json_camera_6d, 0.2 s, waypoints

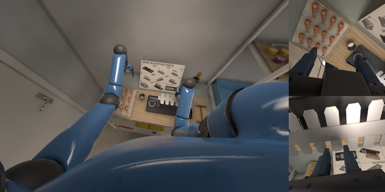R 289 -7 814, 4 32 95, -99 -10 8, 32. L -144 -160 771, 0 50 87, 97 -21 12, 94. Base. Head -14 60. Camera 904, 0 -50 -87
{"right": {"position": [0.289, -0.007, 0.814], "rotation": [-0.122, 0.943, -0.310, -0.992, -0.103, 0.077], "gripper": 0.032}, "left": {"position": [-0.144, -0.160, 0.771], "rotation": [-0.242, -0.840, 0.485, 0.970, -0.209, 0.121], "gripper": 0.094}, "base": [0.000, 0.000, 0.000], "head": [-0.244, 1.047]}

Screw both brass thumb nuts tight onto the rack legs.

{"right": {"position": [0.300, -0.023, 0.816], "rotation": [0.214, 0.922, -0.322, -0.977, 0.203, -0.066], "gripper": 0.037}, "left": {"position": [-0.144, -0.160, 0.771], "rotation": [-0.242, -0.840, 0.485, 0.970, -0.209, 0.121], "gripper": 0.094}, "base": [0.000, 0.000, 0.000], "head": [-0.244, 1.047]}
